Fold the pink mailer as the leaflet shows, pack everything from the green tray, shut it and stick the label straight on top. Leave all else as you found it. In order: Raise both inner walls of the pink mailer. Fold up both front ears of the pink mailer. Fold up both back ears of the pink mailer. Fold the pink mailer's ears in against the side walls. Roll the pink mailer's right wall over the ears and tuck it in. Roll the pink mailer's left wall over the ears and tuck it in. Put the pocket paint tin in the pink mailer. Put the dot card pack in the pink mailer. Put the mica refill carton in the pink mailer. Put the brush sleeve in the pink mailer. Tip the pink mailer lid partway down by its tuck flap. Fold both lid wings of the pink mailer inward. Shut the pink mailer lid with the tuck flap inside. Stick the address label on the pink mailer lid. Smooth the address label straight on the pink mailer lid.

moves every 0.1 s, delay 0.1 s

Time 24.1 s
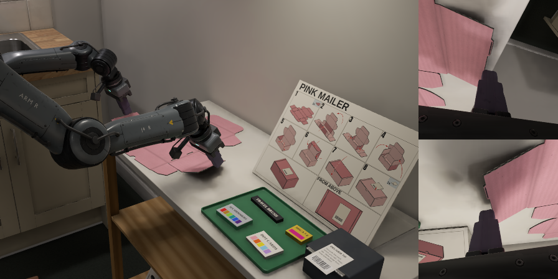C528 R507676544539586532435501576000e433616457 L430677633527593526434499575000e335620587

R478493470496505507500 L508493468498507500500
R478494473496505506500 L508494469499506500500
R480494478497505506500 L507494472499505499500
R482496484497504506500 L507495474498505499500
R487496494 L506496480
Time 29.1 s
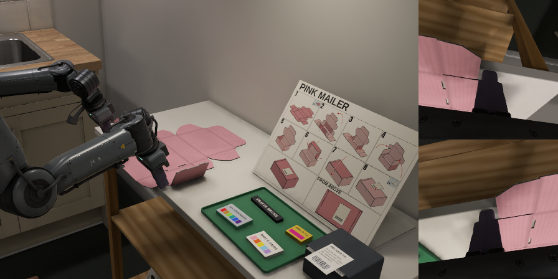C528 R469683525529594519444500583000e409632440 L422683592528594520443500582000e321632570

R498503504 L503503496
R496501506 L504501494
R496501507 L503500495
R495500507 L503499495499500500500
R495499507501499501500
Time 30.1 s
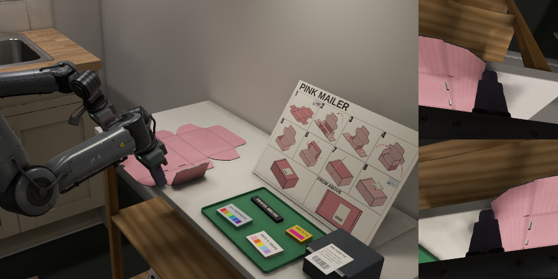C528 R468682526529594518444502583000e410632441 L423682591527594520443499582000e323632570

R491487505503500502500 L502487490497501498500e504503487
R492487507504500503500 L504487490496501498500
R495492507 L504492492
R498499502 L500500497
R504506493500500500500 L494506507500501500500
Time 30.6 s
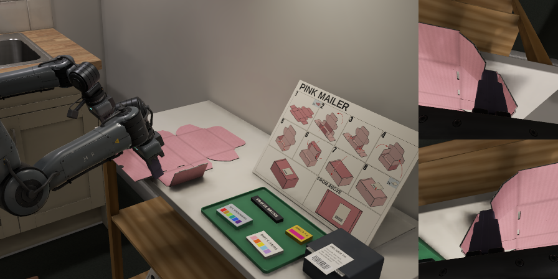C528 R465676527527594520444498583000e404634444 L424676589529594517443503582000e325633564

R508509485498500499500e509498487 L489509514502500501500
R507505487 L492506511502500501500
hold
L500500501
hold
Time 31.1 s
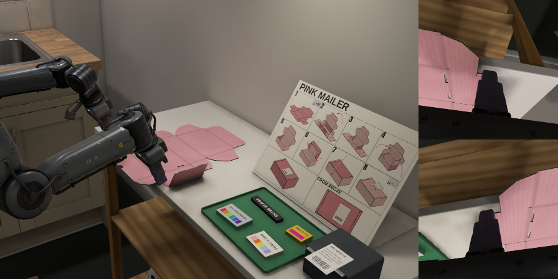C528 R468679523528594519444500583000e406633441 L421679592528594519444500583000e322633567

hold
hold
R499508502 L500507498
R497514504 L500513497500499500500
R496512505500499499500 L501511496
R496506506 L503506494
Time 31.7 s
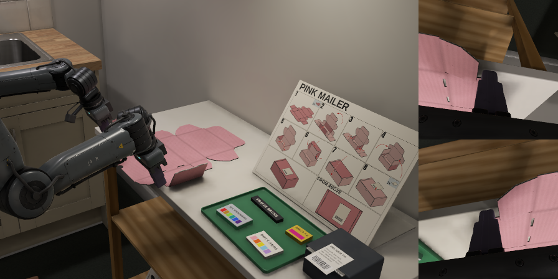C528 R467682524528594519444500583000e409632439 L421682592528594519443500582000e321632570

R497502505500500500500 L504503494
R497499505 L503500495
R496495506501500501500 L503496495
R496490506502499501500 L503492494498500499500
R495488507503499502500 L504490493497500498500
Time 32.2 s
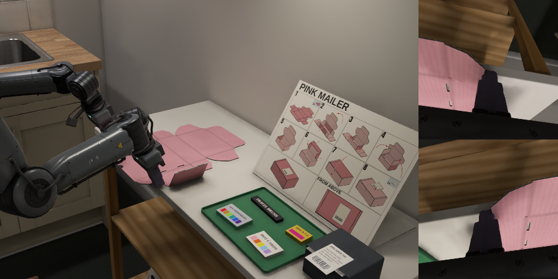C528 R466682526528594519444500583000e408633441 L422682590528594520443500582000e322633569

R494489508503500502500 L505489491497501498500
R493489510503500502500 L506489489496501498500
R492490511503500502500 L507489488496500498500
R491491513503500502500 L508491486497500498500
R491493514 L509493485
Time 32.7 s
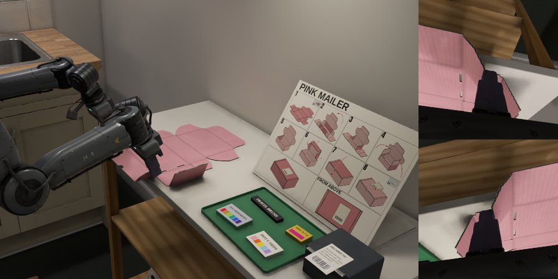C528 R464676530526594523444495583000e403634446 L424676587531594515443506582000e325634562

R492493514 L508493487
R492494514501500500500 L509494487
R492498513 L509497487
R492503512 L508500488499500499500
R492505512501499501500 L507503488
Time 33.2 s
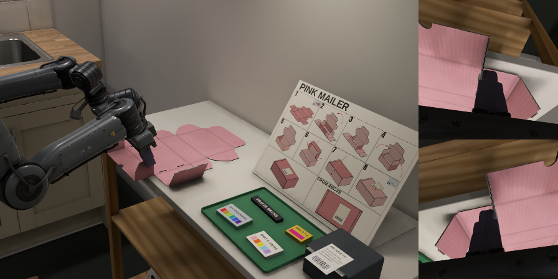C528 R459673537525594525444493583000e402634450 L429673579532594514444507582000e329634559

R493506511 L506505489
R494507510 L506507490
R495508508 L506509492
R496510505 L504511495e501497510
R498512503 L501512497499500500500e500498510
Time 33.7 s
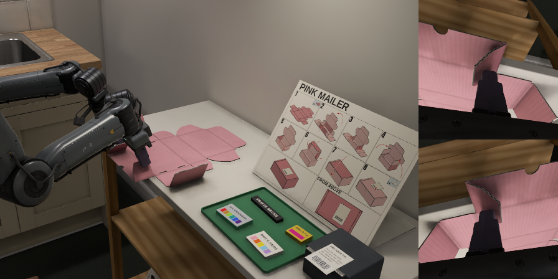C528 R455676542524594525443492582000e405633451 L433676574533594513444508582000e330633562

R499511500 L499511499
R500510499 L499509500
R500508499 L500507500
L500505501
R500497500 L499498501
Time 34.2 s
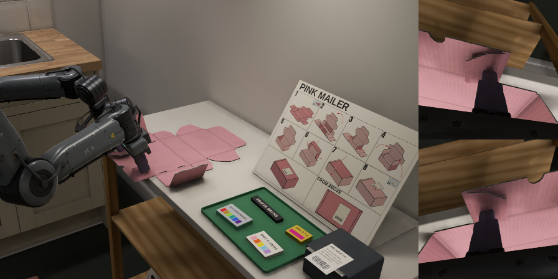C528 R454682543524594526443492582000e407633449 L434681573533594512444509582000e329632566

R501489500 L500490501
R506475502 L505475503
R513464504 L510464509
R528471506500501498500 L517471522502500499500
R540485506499501497500e527487513 L522485534503500499500
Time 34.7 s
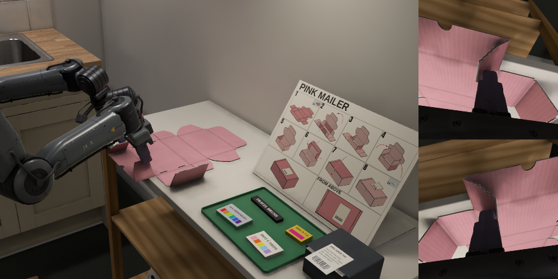C528 R457672544523594526443492582000e404633455 L435672575533594512444509582000e334632560

R547495504499500497500e536483507 L524494541504499500500
R549499503499500497500 L525498542504499500500
R548501503499500497500 L524501541503500500500
R547502503499500496500 L523502542503500499500
R547503503499500496500 L523503542504500499500
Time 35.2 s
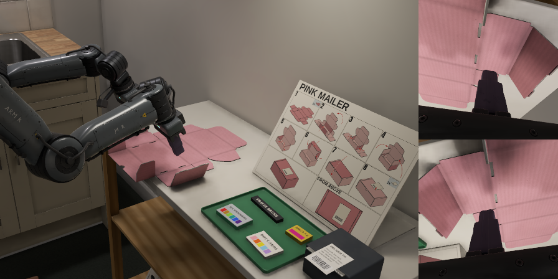C528 R482669547529593524444496582000e421624460 L447669597533593518443504582000e345623573

R545507501499500497500 L521507540504500499500
R534520498 L513520531
R520532494500500498500 L504531521501500500500
R507525494 L498525509
hold
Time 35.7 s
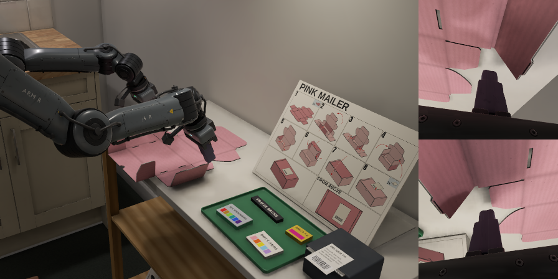C528 R502677548533591523444500583000e433613464 L455677616533592523443500582000e353613583

hold
L500500500
hold
hold
L500501499
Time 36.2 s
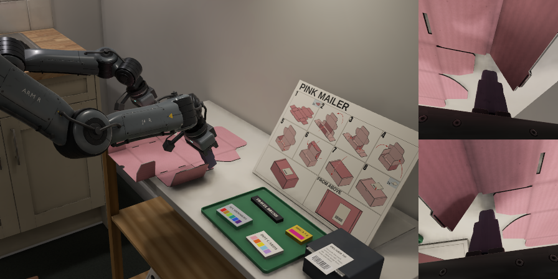C528 R502679547534591523443500582000e433613464 L455679617533592523443500582000e352613583

R499501500
hold
hold
hold
R502502498500501500500 L502502499500501500500
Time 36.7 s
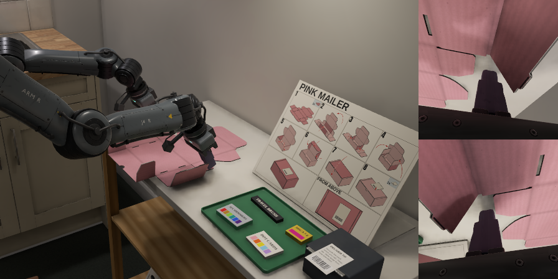C528 R502679547534591523443500582000e433614464 L455679616533592523443500582000e352613583

R503505495 L504505498
R501508498 L505508497500501500500
R499510502 L505510496
R497509505 L503508496
R497506504 L502506497
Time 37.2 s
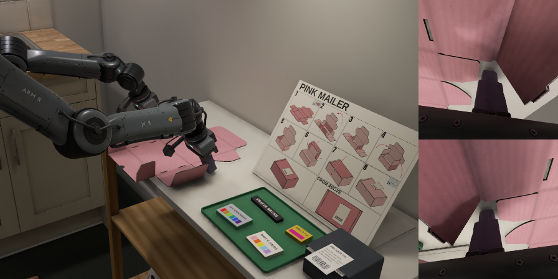C528 R503683547534591523444500583000e433613464 L457683615533592522444500583000e355612582

R497503505 L502504495
R496503507 L504503493
R495502508 L505502492
R495502507 L504502492
R495501507501500501500
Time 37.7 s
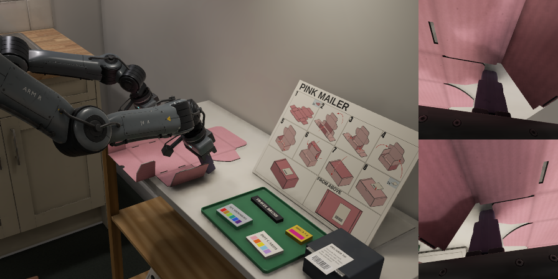C528 R502683548535591521445501583000e432613466 L458683614533592523444499583000e356612581

R495500506 L503500493
R496498506 L503498494
R496495505 L503495495
R496491506 L503491494
R496488507502499501500 L504488493498501498500
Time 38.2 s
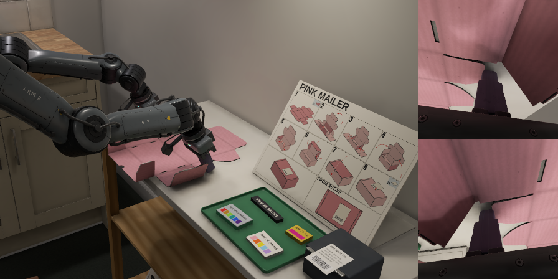C528 R502682548534592521445502584000e432613466 L458682614532592524444499583000e356612581

R495486509503499502500 L505486491497501497500
R494486510504499502500 L506486490496500497500
R495491508 L505492492
R497499503 L502499496
R503506494500500500500 L496506505500501500500
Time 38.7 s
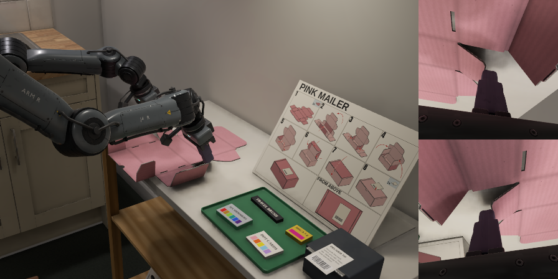C528 R501676550533591524445499583000e432614465 L459676612535591521444503583000e355613581

R508509486499500499500 L491509513502501501500
R507506488499500499500 L492506512502500501500
hold
hold
hold
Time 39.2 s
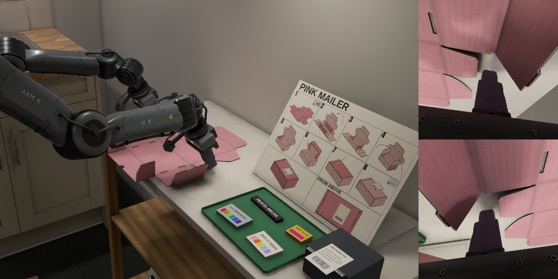C528 R503679546534591523445500583000e433614463 L456679616534591523444500583000e353613583

hold
hold
R501499500
L501499501
hold
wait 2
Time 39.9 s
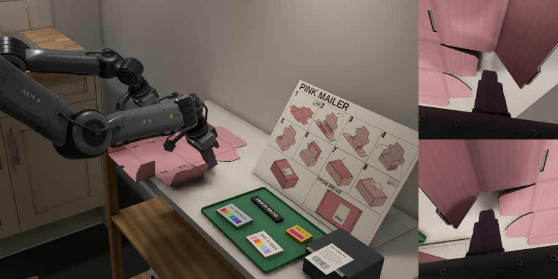C528 R503678546534591523445500583000e433614463 L457678616534591523444500583000e354613583

R499508502 L501507499
R498514504 L503514497
R497511505 L503512495
R497505506 L504505495
R497502506 L503502495
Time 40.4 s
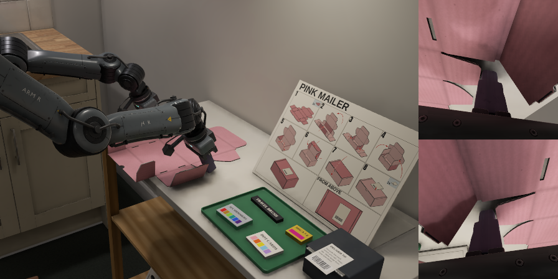C528 R502683548534591523445500583000e432613465 L458683614534591522444500583000e355612582

R497500505 L503500495
R496495505 L503496494499500500500e502498501
R496491506502500501500e502499500 L503491494498501499500e501498502
R495489507503500502500 L504489492497501498500
R494488509503499502500 L505489490497500498500
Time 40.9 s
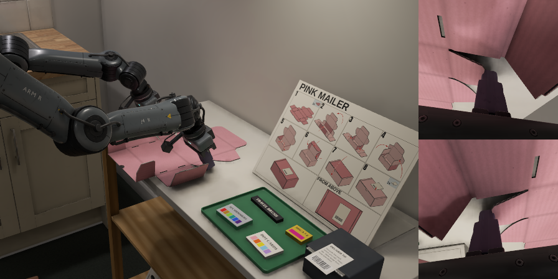C528 R501680549534591523445499584000e433613466 L459680613534591522444501583000e356611582

R493489511503499502500 L506489488496500498500
R492489512504500502500 L507490487496500498500
R491491514503500502500 L507492485
R490493515502500502500 L508494484498501499500
R491493514 L508494485
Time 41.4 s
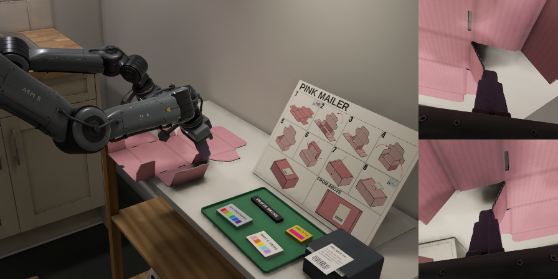C528 R497674555530591527445493583000e431613468 L463674607537591517445507583000e357612580

R492495514501500500500 L509495487499500499500
R492498514 L509498487
R493501512 L507502488
R493504511 L507504488
R493506511 L507505488
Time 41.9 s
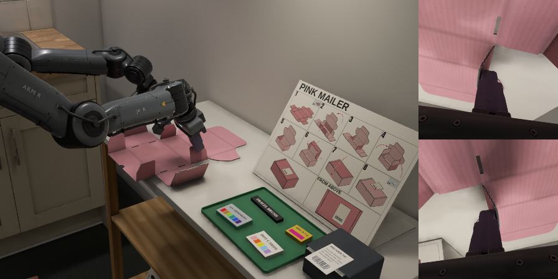C528 R493673562530591528445493583000e430612472 L467673601538591516445508583000e360611577

R494507510501500500500 L506507490
R495509507 L504509493499500499500
R496511505 L503511495
R498512503 L501512497
R499511501500500501500 L500511499
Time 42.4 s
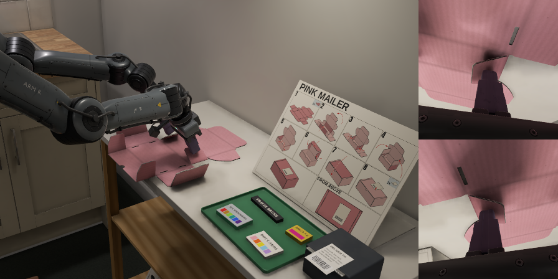C528 R490678566530591529445492583000e429611475 L470678597538591516445509583000e363610575

R500509499 L499510500
R500507499 L499507500
R500505499 L499504501
R500498499 L499498501
R500490499 L500490500
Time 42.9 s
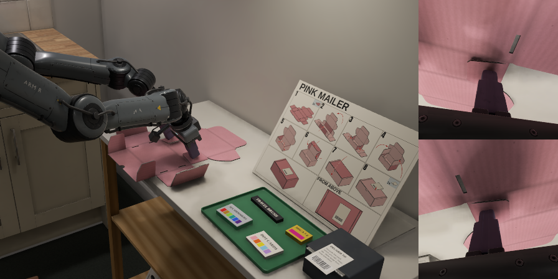C528 R490681566529591529445491583000e429611476 L470681597538591516445509583000e363610574

R500476500 L500476500
R498465501 L502465501
R488468507502500501500 L507465511503500501500
R475480512504500501500 L512472519505500501500
R465493516505500502500 L514486523504501499500
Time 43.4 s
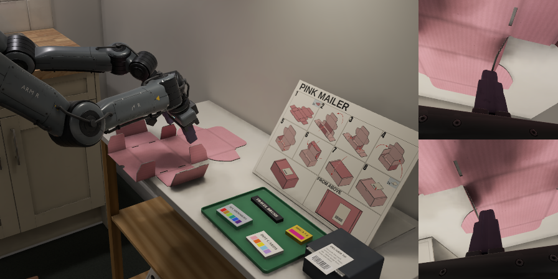C528 R486668567529591531445489583000e428613474 L472667600538591518445506583000e363609576

R461503517505500503500 L515501523502503496500
R461510517505500503500 L512515516498505493500
R465516516505500502500 L509522508494506490500
R478528510e495505497 L507526505492507488500
R491535504e501500499 L506524504492507488500
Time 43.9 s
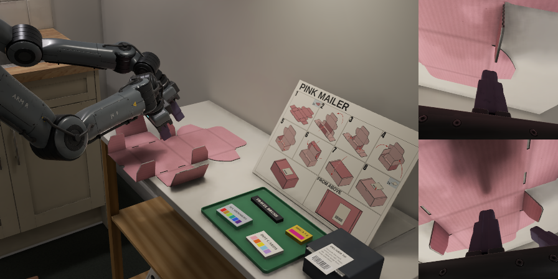C528 R466672576525589539446480582000e418620473 L478672608549586512453515587000e368602578

R500524500e501499500 L505514502
L502504500499501498500
hold
R500500500
hold
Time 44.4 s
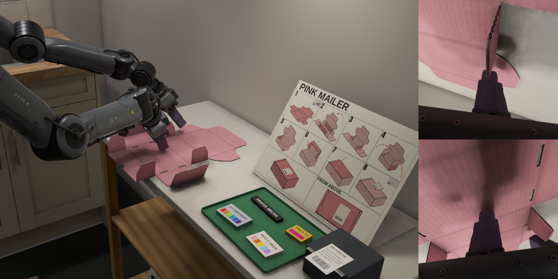C528 R466680576525589539446480582000e418620473 L479677609557582505459523588000e370599579

hold
R500507499 L496502499
R498514498 L493503498
R496518496 L492505497
R494520495 L494504496
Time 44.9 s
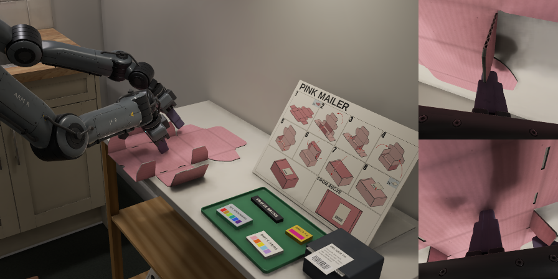C528 R466683576525588539446479581000e418620472 L477677609557582506458523588000e367602579

R493521494 L493504496
L491504496500500500500
L489503495500500499500
L488502494e485513504
L487500493500500500500e485512504
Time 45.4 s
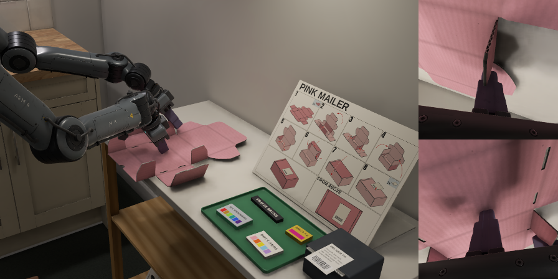C528 R466683576526588540446479581000e418621471 L476676608559580506459524588000e362608579

L486498492501500499500e483513503
L485497491501501496500e477516503
L484497490501503493500e472520503
L483497490502505489500
L482497488503506486500
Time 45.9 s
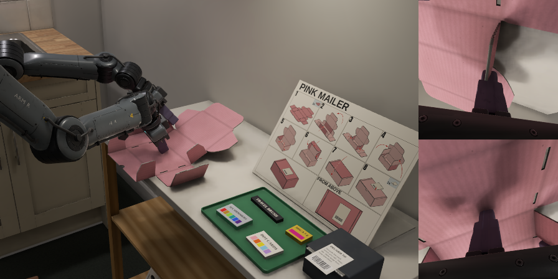C528 R466683576526588540446479581000e418621471 L472671605570571507465525590000e347618581

L482498487503506485500
L481500487503507485500
L481502487505506486500
L481504488507503487500
L481506488507501488500
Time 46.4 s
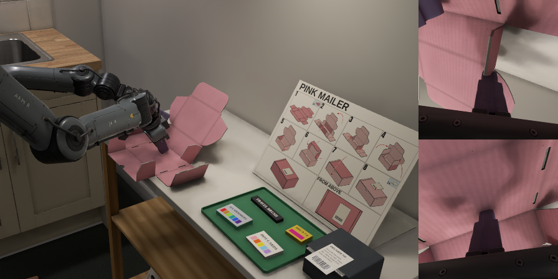C528 R466683576526588540446479581000e418621471 L467667601588548507480524595000e332625580

L481508488507501490500
L482509488507501492500
L484510490505501494500
L489507493502501498500
L494503496500500503510
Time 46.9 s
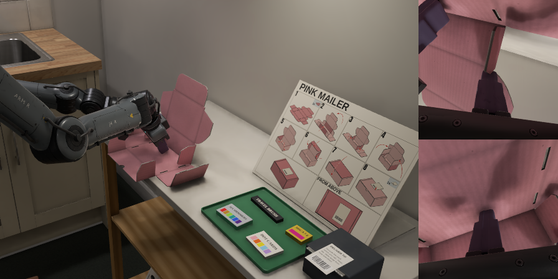C528 R466683576526588540446479581000e418621471 L461665597596527511484515598000e321630575

L495496497501499510506
L492489497502499516507
L489488497503499519500
L487488496504498519514
L485493494503498519500
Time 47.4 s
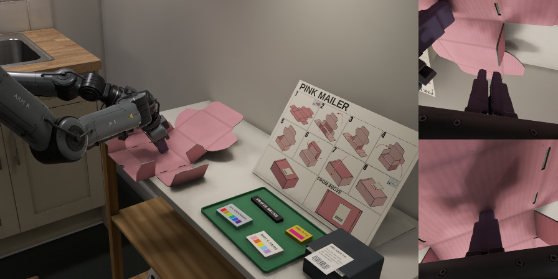C528 R466683576526588540446479581000e418621471 L458660595585551515479506598006e321628579

L483498492503498519518
L481501491503499519500
L479503489502499519509
L479502490502498518500
L479502490503498518509
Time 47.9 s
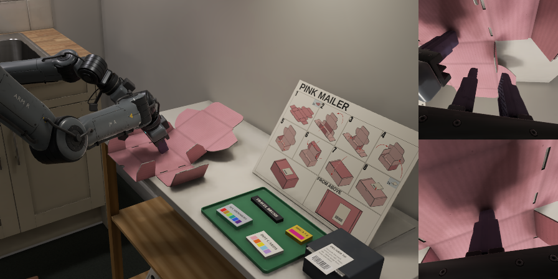C528 R466683576526588540446479581000e418621471 L448659591562576520476494597033e326628578

L479503490503499519500
L478503489503499519510
L478503489503499519500
L478503489502498519508
L478503488503499518500
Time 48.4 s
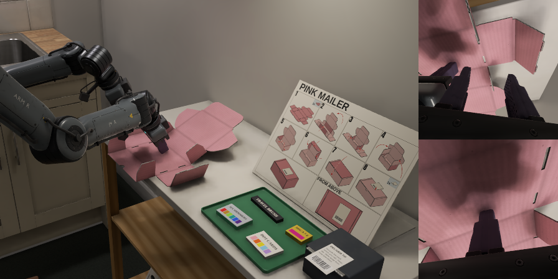C528 R466683576526588540446479581000e418621471 L439659586535590525477483596059e335630567

L479503488504501516500
L483503491507506509500
L487502493510511502500
L488502494511513499500
L489501493511514498500
